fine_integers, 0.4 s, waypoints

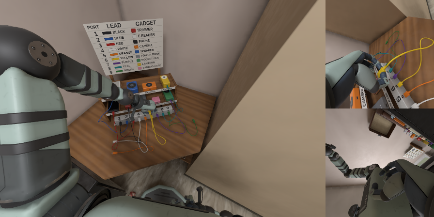R 152 -53 982, 33 26 91, -35 93 -14, 14, tips 15 21 91, 14 58 92, 6 36 62, -9 34 55. L 504 142 1006, 20 10 -98, -41 91 1, 4, tips 16 -27 91, 17 -48 91, 5 -38 53, -8 -36 47. Base. Head 9 50. Camera 130 11 1513, 63 10 -77, 15 -99 0
15209,-5289,98177,-2069,3821,3255,1364,1489,2090,9100,1432,5787,9173,565,3642,6222,-874,3405,5494,50362,14170,100602,-6197,28603,777,367,1568,-2663,9051,1674,-4783,9115,537,-3797,5272,-818,-3624,4680,0,0,0,1543,8747

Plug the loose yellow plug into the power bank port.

15114,-5293,98190,-2061,3808,3262,1402,1543,2021,9101,1412,5734,9165,564,3686,6184,-873,3397,5440,57158,18135,94639,-6205,28550,758,0,1650,-4131,8296,1837,-3431,8172,539,-3799,5265,-814,-3543,4739,-11,-3,-1,1545,8747
